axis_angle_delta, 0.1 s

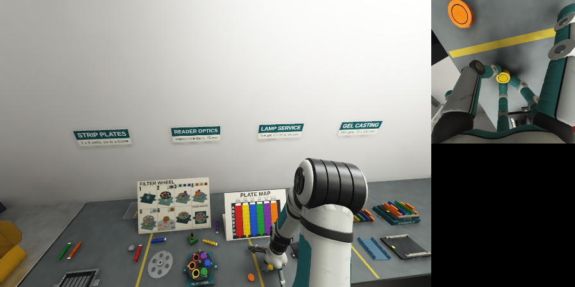R 376 -120 869, 0 0 -100, 41 -91 0, 22, tips 0 -19 145, 109 -35 132, 11 16 145, -11 15 146, -107 -35 135. Base. Head -6 27. Camera 33 177 1714, 89 -9 -45, -10 -100 0

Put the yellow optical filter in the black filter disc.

position: 0.0 0.0 0.1; rotation: -0.96 0.27 -0.03 0.1; gripper: 0.7; thumb: 0.0 0.9 -0.4; index: -0.6 0.2 0.5; middle: -0.5 -0.6 -0.3; ring: 0.5 -0.8 -0.4; little: 0.4 0.1 0.3
base: 0.0 0.0 0.0
